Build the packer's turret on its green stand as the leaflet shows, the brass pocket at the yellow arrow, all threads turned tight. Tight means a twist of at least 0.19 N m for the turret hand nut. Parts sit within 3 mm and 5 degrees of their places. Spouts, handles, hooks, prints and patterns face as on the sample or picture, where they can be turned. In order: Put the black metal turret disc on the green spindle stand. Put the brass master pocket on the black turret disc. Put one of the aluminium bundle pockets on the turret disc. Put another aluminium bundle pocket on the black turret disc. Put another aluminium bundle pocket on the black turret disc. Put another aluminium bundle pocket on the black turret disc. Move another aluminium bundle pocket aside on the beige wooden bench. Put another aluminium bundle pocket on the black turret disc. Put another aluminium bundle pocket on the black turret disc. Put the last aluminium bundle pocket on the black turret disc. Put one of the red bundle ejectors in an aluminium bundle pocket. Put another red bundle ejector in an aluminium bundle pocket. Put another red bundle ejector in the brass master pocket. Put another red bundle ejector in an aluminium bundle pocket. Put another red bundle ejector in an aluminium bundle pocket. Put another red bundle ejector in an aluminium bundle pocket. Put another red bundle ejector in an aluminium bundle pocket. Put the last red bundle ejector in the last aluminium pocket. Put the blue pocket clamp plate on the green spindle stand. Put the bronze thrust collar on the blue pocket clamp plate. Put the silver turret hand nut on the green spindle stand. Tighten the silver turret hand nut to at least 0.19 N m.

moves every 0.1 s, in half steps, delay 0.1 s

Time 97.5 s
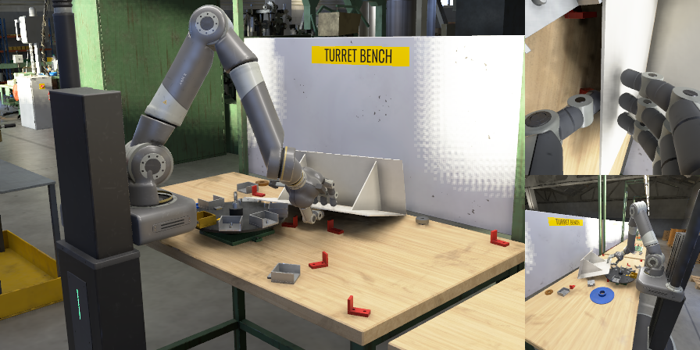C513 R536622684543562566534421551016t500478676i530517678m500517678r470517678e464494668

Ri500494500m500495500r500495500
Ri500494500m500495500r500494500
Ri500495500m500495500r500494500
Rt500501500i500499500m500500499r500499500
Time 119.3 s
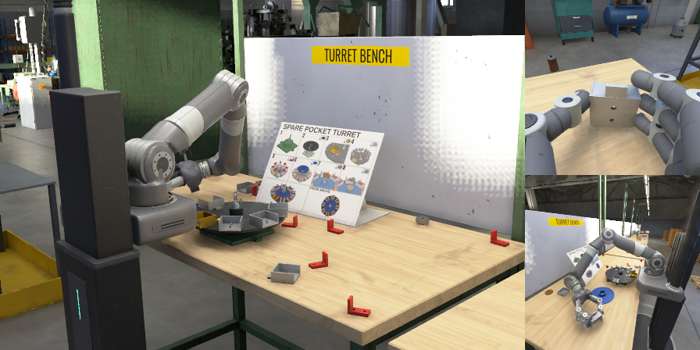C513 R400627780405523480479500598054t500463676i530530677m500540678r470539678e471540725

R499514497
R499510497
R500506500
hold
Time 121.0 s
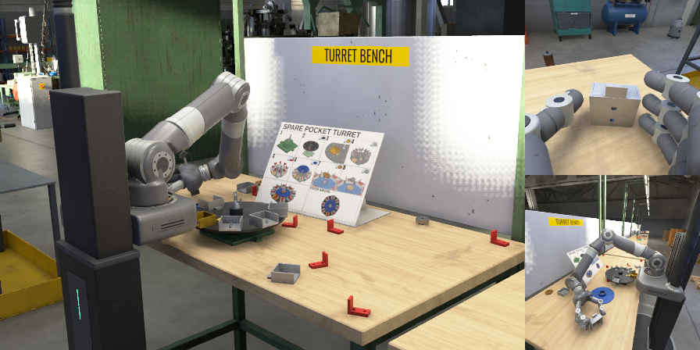C513 R400630780405524481480496598072t500452676i530546678m500547679r470547678e472542725

Ri500501500
R500500500502500496500
R500498500502500492500
R497496501501500485500
R496494500502500477500
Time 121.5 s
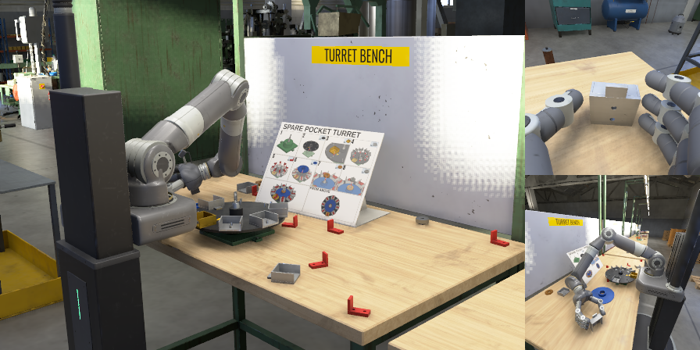C513 R400630780406528482480496598072t500452676i530546678m500547679r470547678e471540725

R496492500504500469500
R496492500504500464500
R495492502504500464500
R495492502505500462500
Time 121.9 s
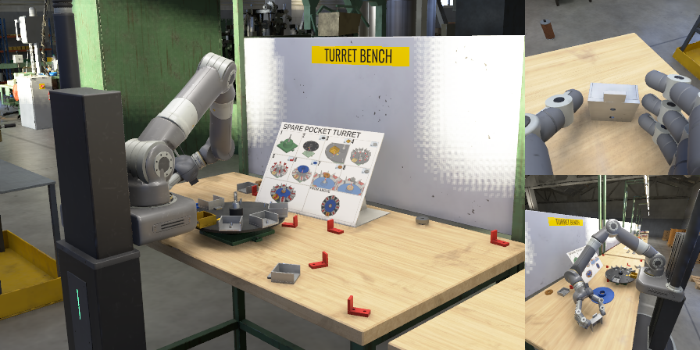C513 R399629780415550483480499598072t500452676i530546678m500547679r470547678e463527722

R493492501507500463500
R494492499507500463500
R494494499507500463500
R494494499508498461500
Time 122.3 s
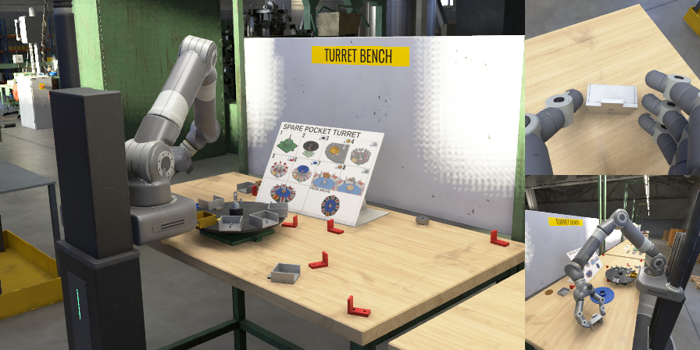C513 R398628781432572486480500598072t500452676i530546678m500547679r470547678e450513718

R492494498509498462500
R492494498509500462500
R493496497507500463500
R492496498507500463500
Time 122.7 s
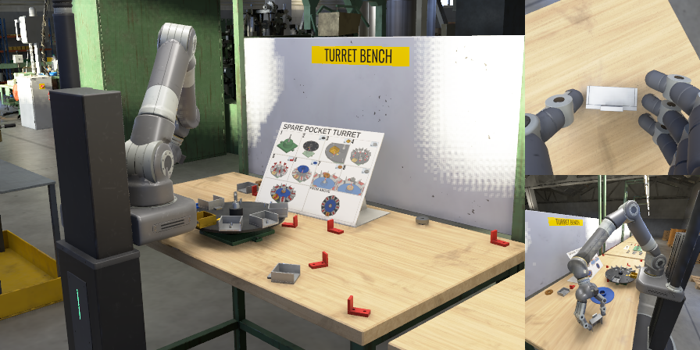C513 R397627780454588491479500598072t500452676i530546678m500547679r470547678e436503712

R494498499508500461500
R492498498508500461500
R491498496508498461500
R492500498509498462500
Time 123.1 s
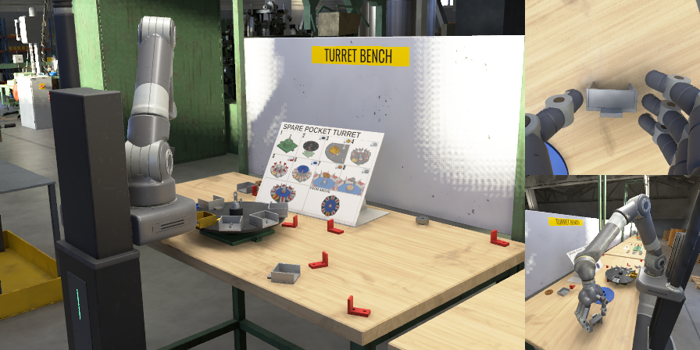C513 R396627780481598496480500598072t500452676i530546678m500547679r470547678e423498707

R492500498509500462500
R493500497507500463500
R492502498508500461500
R492504498508500461500
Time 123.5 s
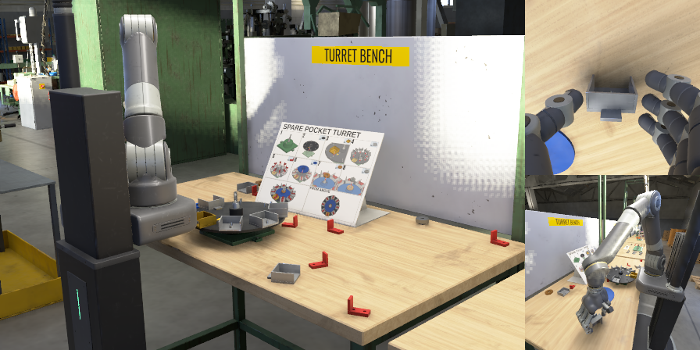C513 R395627780508600502479500598072t500452676i530546678m500547679r470547678e410496704

R491504496508500461500
R493504497508500461500
R493504497508500461500
R492506498508500461500
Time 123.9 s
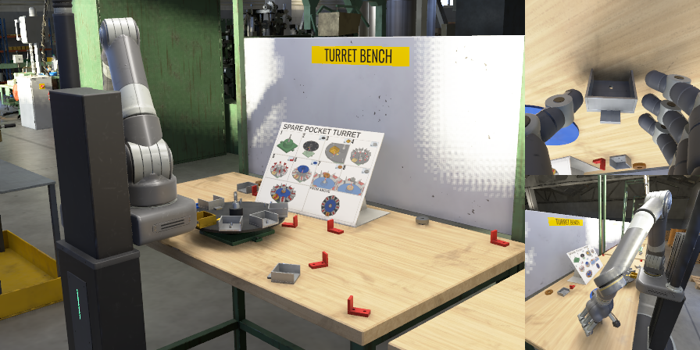C513 R394627780535593508480499598072t500452676i530546678m500547679r470547678e397498703

R492506498508500461500
R495506497506500461500
R495506497506500461500e422542505
R493508497508500461500
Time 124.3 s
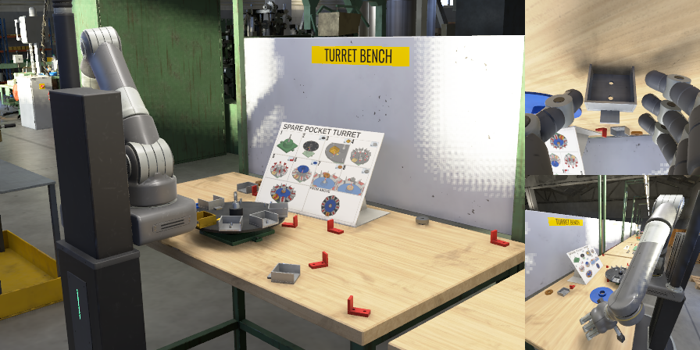C513 R393628780559580512479500598072t500452676i530546678m500547679r470547678e383504705

R493508497508498461500
R495508497508500461500
R496506498508500466500e448550511
R496506498505500476500
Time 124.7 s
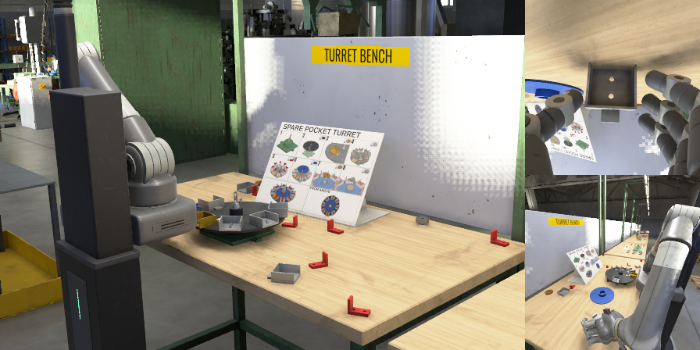C513 R392629779579559517479500598072t500452676i530546678m500547679r470547678e367515705

R500504500502500486500e486522511
hold
hold
R501500498
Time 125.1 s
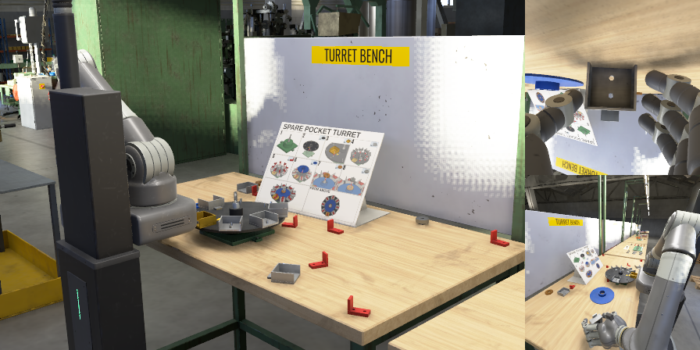C513 R392629779584551518479500598072t500452676i530546678m500547679r470547678e363520708

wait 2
R496500498t500504500i500496500m500496500r500496500
R493500497t500510500i500489500m500489500r500489500
Rt500504500i500498500m500498500r500498500
Rt500502500i500498500m500497500r500498500
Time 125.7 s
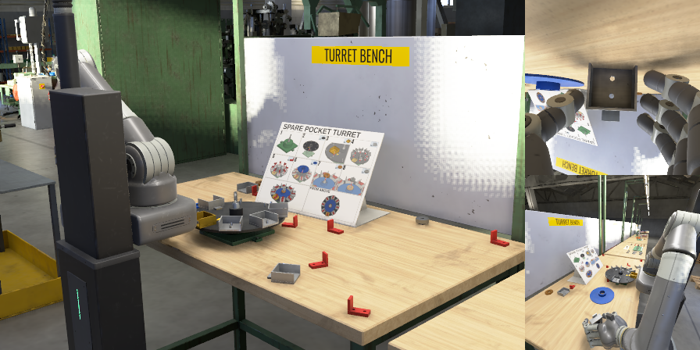C513 R391630779584552518479500598064t500455676i530542678m500543679r470543679e362520707

Rt500502500i500499500m500498500r500498500
Rt500507499i500495500m500494499r500494499
Rt500503500i500497500m500496500r500496500
Rt500503499m500498499r500499499
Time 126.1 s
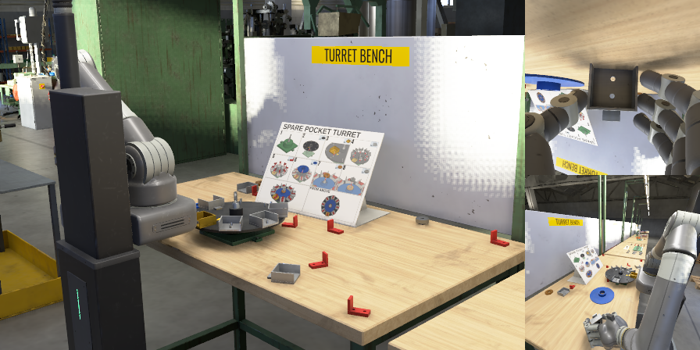C513 R391630779584552518479500598057t500459676i530539678m500540679r470539678e362521707

R502496501500500504500t500507498i500498499m500495498r500498499
R505492503498500513500t500512497i500495499m500492498r500495499
R513490502496500522500t500512497i500495499m500491498
R517488502492500530500t500512498i500495499m500488498r500495499
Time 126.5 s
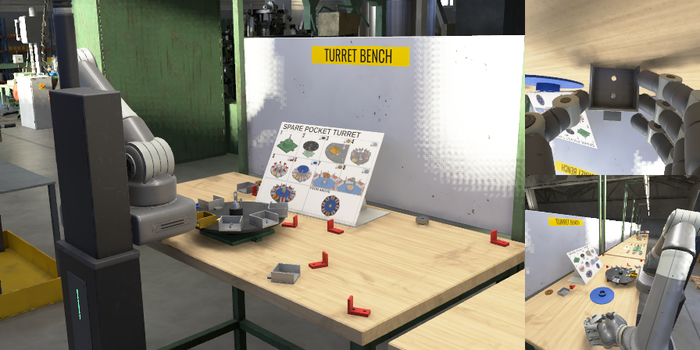C513 R391629779582555518479500598055t500461675i530536677m500540678r470535677e365518707

R519486502492500534500t500512498i500496499m500486498r500496499
R519488502493500537500t500511498m500485498r500497500
R520490505492500539500t500510498r500499500
R522492506491500538500t500509499i500497500m500489499
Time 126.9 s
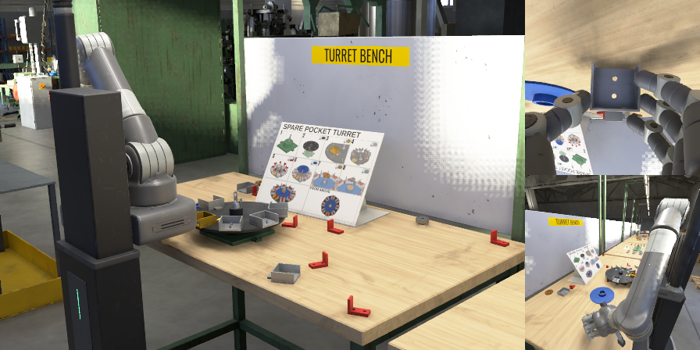C513 R394627780566574514479500598055t500463675i530534677m500541678r470530676e379507706

R522494504492500536500t500507499m500490499r500501501
R521496503493502537500t500506499i500498500r500502501
R521498503493502537500t500505500i500499500m500491499r500502501
R522500504492500536500t500503500r500502500
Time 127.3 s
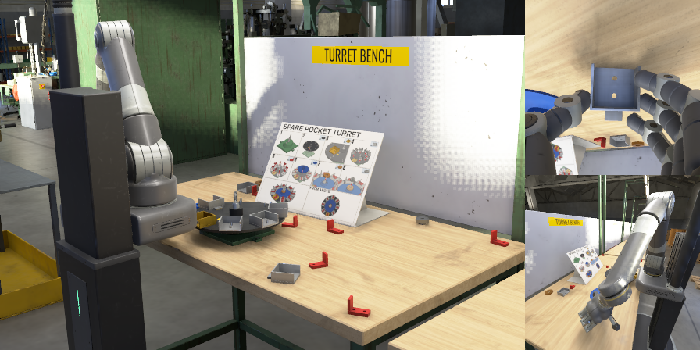C513 R398626780543590509479500598055t500463675i530534678m500541679r470531677e395499704

R522502504492500536500i500501500m500492499r500502500
R521504503491500538500t500502499m500493499r500503500
R521504503492500539500
R522506504493500537500
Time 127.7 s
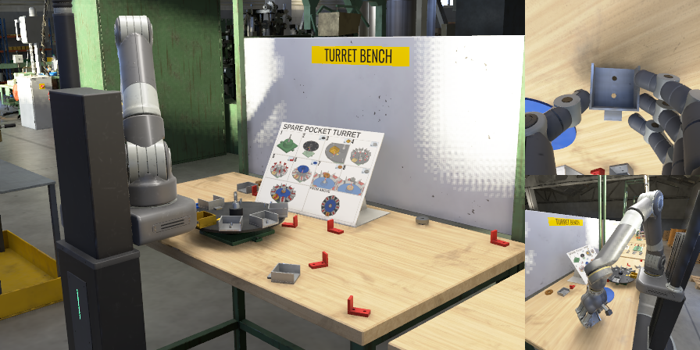C513 R402627781518598503479500598056t500462676i530534678m500541679r470533678e408497704

R521510503492500536500t500505499i500499500m500491498r500499500
R519512502491500538500t500509498i500498499m500490498r500497499
R518512504492500539500t500511498i500497499m500489498r500496499
R519514502492500539500
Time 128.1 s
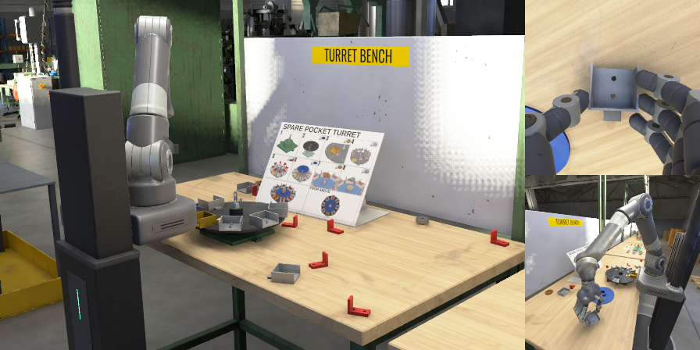C513 R406629782491600498479500598055t500461676i530534677m500540678r470533677e422498707

R517516502491500538500t500509498i500498500r500499500
R514518502492502536500m500491498
R511514501493502528500t500507499i500499500m500491499r500501501
R507510499495500520500t500506499m500491499
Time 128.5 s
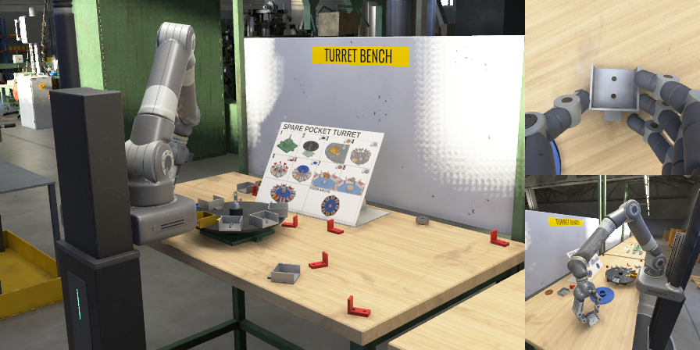C513 R409632783464593493479500598055t500462676i530533677m500540678r470531677e437504712

Rm500491499
R500502500500500504500t500505499r500501500
Rm500492499
Rt500504499
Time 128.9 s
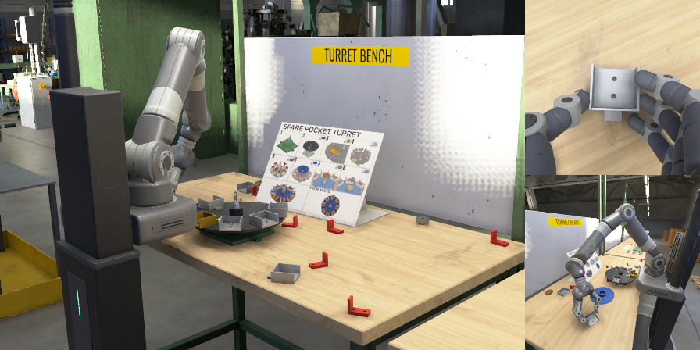C513 R409633783456589491479500598055t500462676i530534677m500541679r470531677e442507714

Rt500503499i500499500m500494499
Rt500501500i500499500m500498500r500501500
Rt500499500i500501500m500501500
Rt500498500i500503500m500502500r500502500
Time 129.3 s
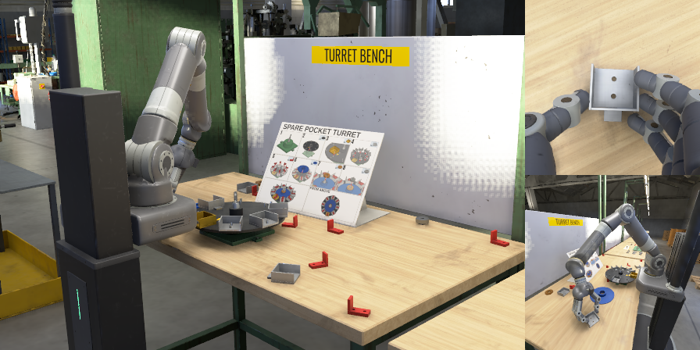C513 R409633783456589491479499598056t500461676i530533677m500541679r470532677e442507714

Rt500497500i500504500m500503500r500504500
Rt500496500i500505500m500504500r500506501
Rt500495500i500507500m500505499r500512501
Rm500501499r500513501
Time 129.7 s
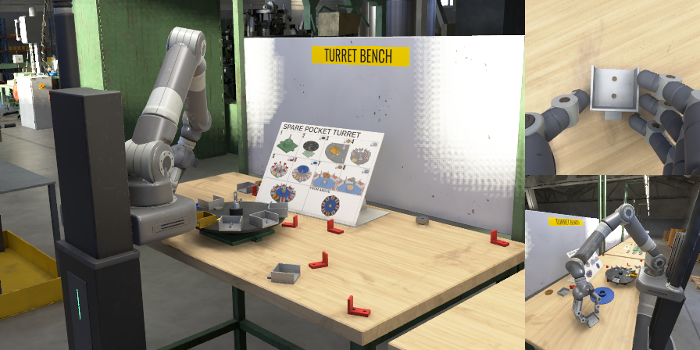C513 R409633783456589491479499598062t500459676i530537677m500544679r470534677e442507714

Ri500504501m500498500r500513501
Rm500497500r500510501
hold
hold
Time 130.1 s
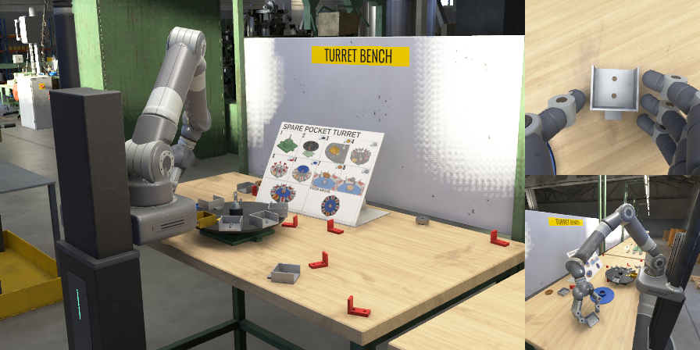C513 R409633783456589491479499598066t500455676i530543678m500544678r470545678e442507714

Rt500499500
R500500500r500502501
R500494500
R500480500r500500501
R503462499r500497500
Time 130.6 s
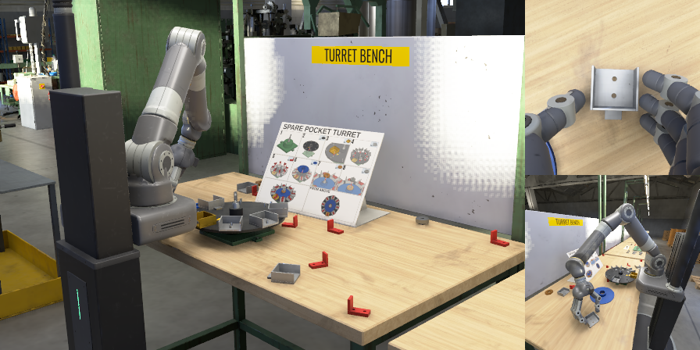C513 R409632783456589491479499598066t500455676i530543678m500544678r470549679e442507714

R513440495500504500500r500495499
R528430489501512498500
R552444481504522495500
R569468471505532494500
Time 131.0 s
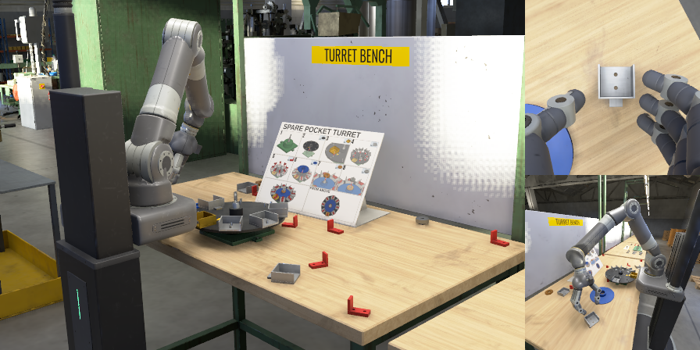C513 R414619781456590495485498599066t500455676i530543678m500544678r470544678e441501706

R575486469505536494500
R568492469505536494500
R563496466504536491500
R559496464504536491500
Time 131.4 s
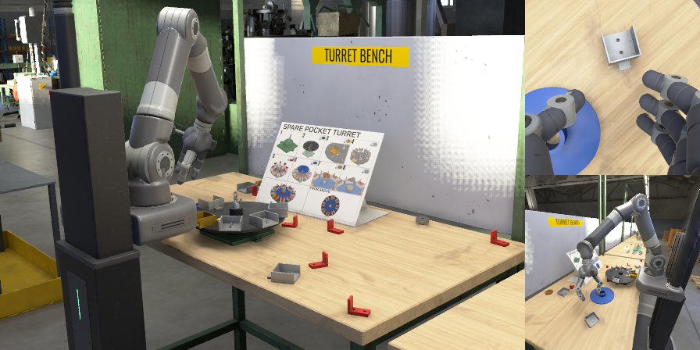C513 R430616775462592510513494599066t500454676i530543678m500544678r470544678e440493693

R555496464504536491500
R552496465503536488500
R548496465501536489500
R546496465501536489500
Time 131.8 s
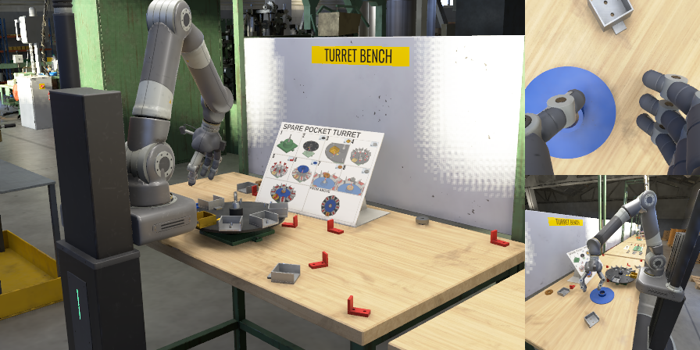C513 R442615768473594522539489591066t500454676i530543678m500544678r470544678e435488682

R546498465501536489500
R543496465501536489500
R541496466501536489500
R541496466499536488500
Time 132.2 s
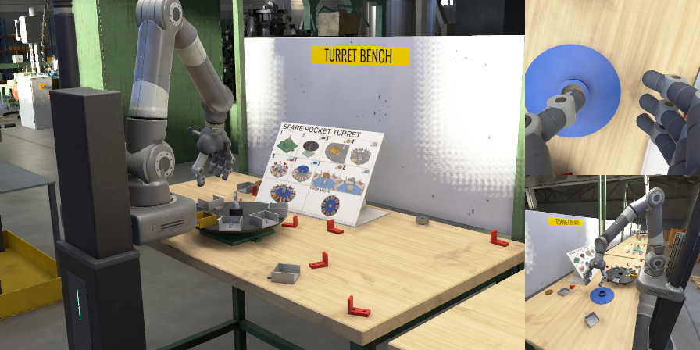C513 R452614760487595529562485577066t500454676i530543678m500544678r470544678e430484673

R541496466498536490500
R542496469498536490500
R540498468496536489500
R540498468494536488500
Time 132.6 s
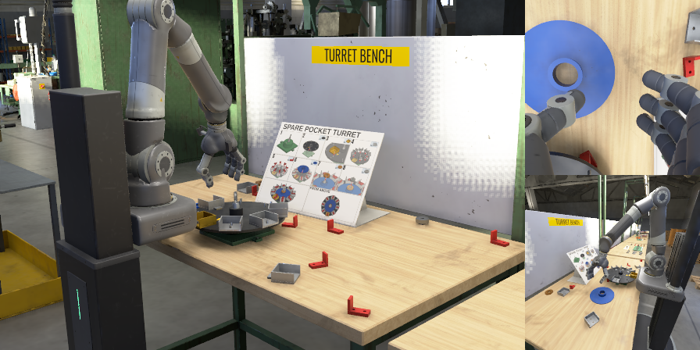C513 R462614753503595530579480557066t500454676i530543678m500544678r470544678e426483667

R538498467494536488500
R540496468496536489500
R540496468494536490500
R540498468493536492500
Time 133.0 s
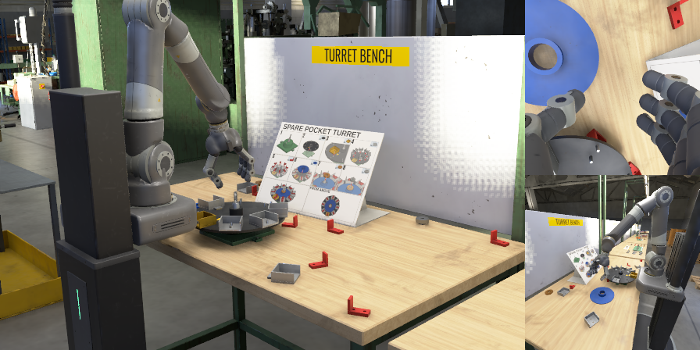C513 R471613746517596524591475534066t500454676i530543678m500544678r470544678e424482663

R539498470493536492500
R540498468491538491500
R540496468491538491500
R540498468491536491500
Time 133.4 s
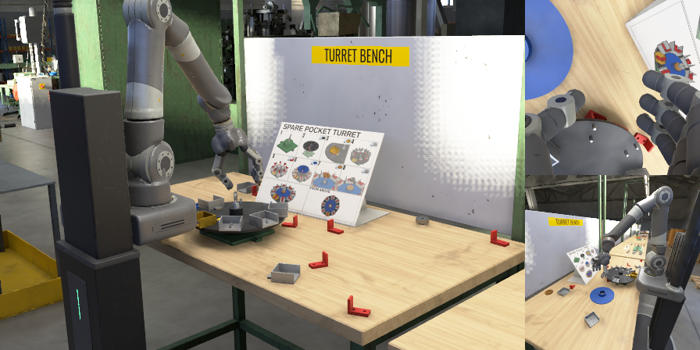C513 R480613738528595512595471510066t500454676i530543678m500544678r470544678e424482664

R541498466492536494500
R541496466492538494500
R543496465489536495500
R543498465489536495500
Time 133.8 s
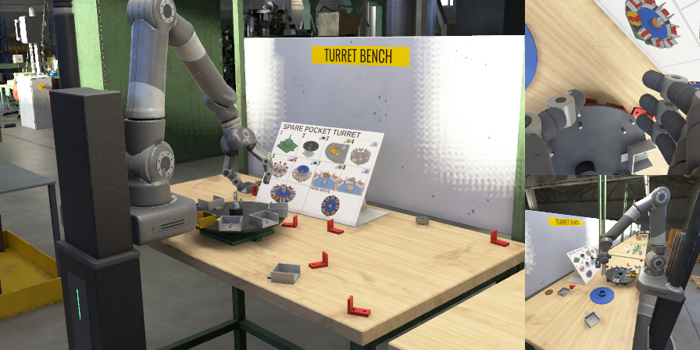C513 R489612731533594498593467485066t500454676i530543678m500544678r470544678e426483667

R542498465489536495500
R542496463489536495500
R543496461488536497500
R544498459489536499500
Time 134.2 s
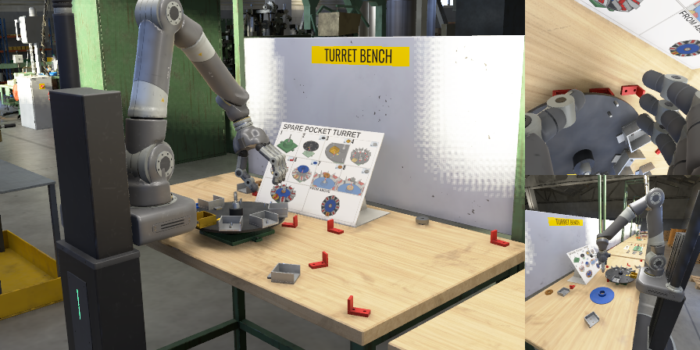C513 R498611722533592481585462463066t500454676i530543678m500544678r470544678e430484672

R546498456489536499500
R545498453489536499500
R545496448489536499500
R545498444489536499500
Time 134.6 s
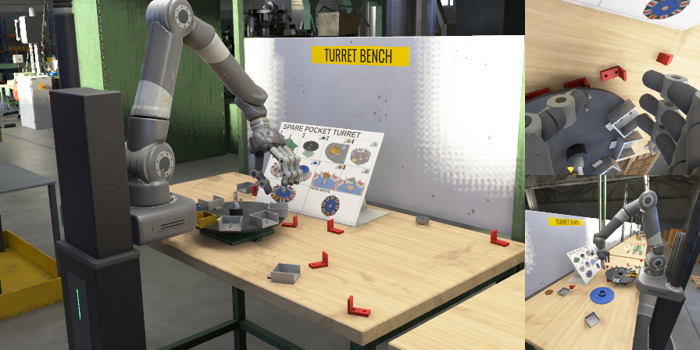C513 R508611712526590466571458444066t500454676i530543678m500544678r470544678e436487678

R546504438488536501500
R544514437490536502500
R533534449492528503500
R522548464495518502500
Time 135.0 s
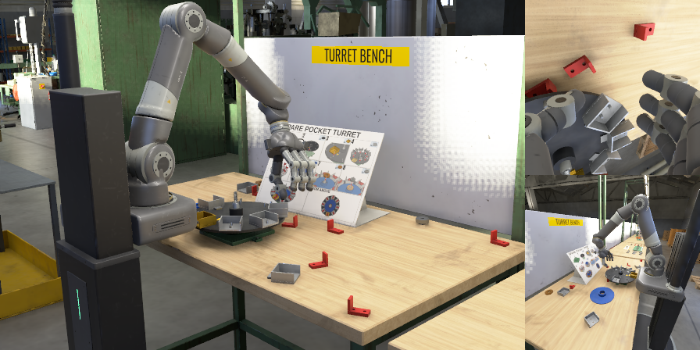C513 R517612698514588454554454430066t500454676i530543678m500544678r470544678e444490683

R511548483497510501500
R504536497
R500520500
R497506501501498498500
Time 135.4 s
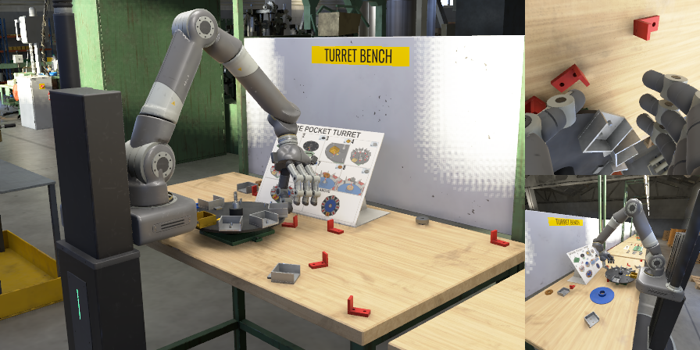C513 R519622695509587451550453427066t500454676i530543678m500544678r470544678e451495689

hold
R500498500
R502502501
R500514500
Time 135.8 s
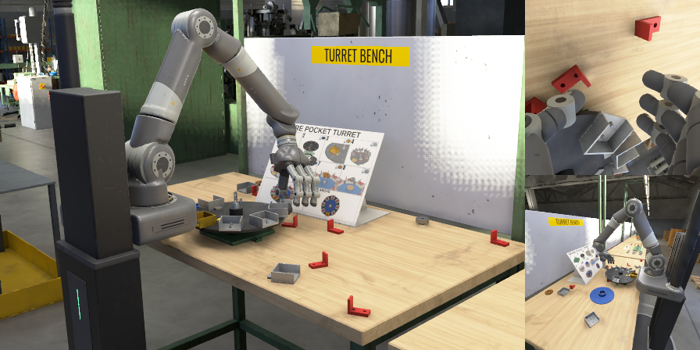C513 R519622695510587451550453427066t500454676i530543678m500544678r470544678e451495689

R497526501
R497532501
R500530500
R503520499
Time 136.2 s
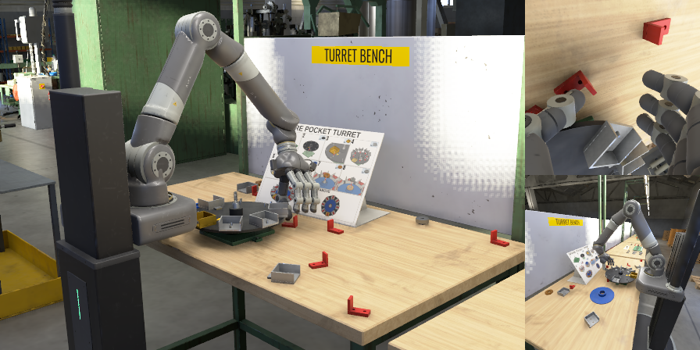C513 R519628695510587451551453427066t500454676i530543678m500544678r470544678e453497691

R504508497
R510504494
R519502489499500497500
R527502486500502496500t500498501
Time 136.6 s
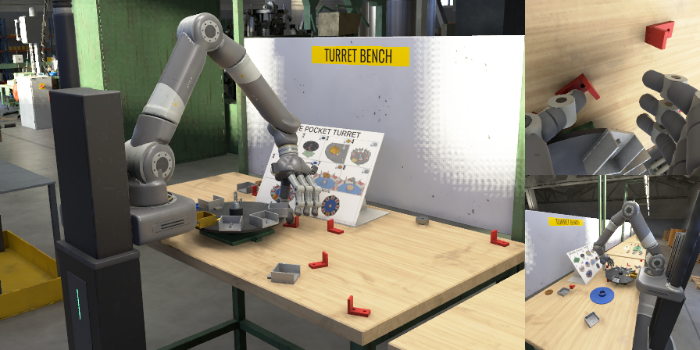C513 R520629695510587452551454427065t500456675i530543678m500544678r470544678e455498693

R530502483503502495500
R535502479503500495500t500497501
R537502478501500494500
R539502479501502494500
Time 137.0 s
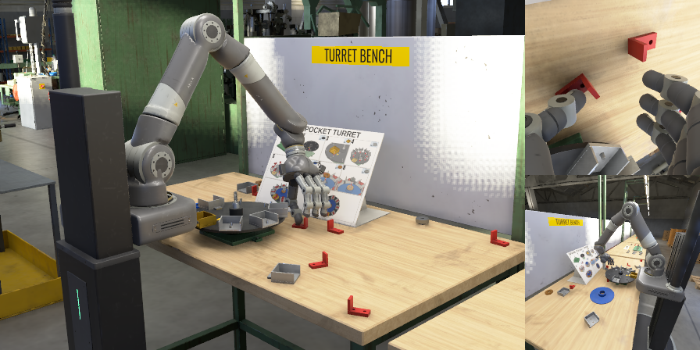C513 R527629691513587453549453426065t500455676i530543678m500544678r470544678e456498692

R539502479501502494500t500497501
R534502481501500494500
R528502484t500497501
R512498493
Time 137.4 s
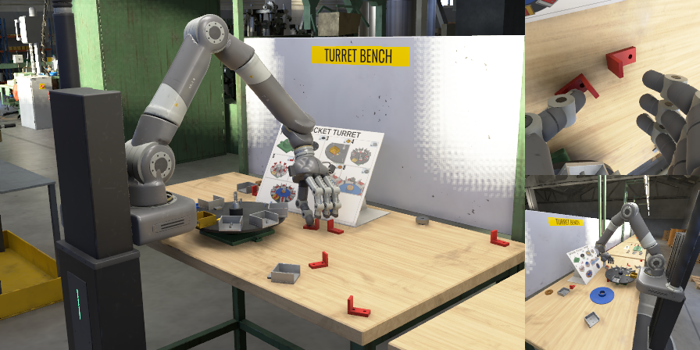C513 R535629687516588455546453425066t500455676i530543678m500544678r470544678e459499691

R497494501
R488492512
R482492524t500500499
R472494540499502497500t500501499
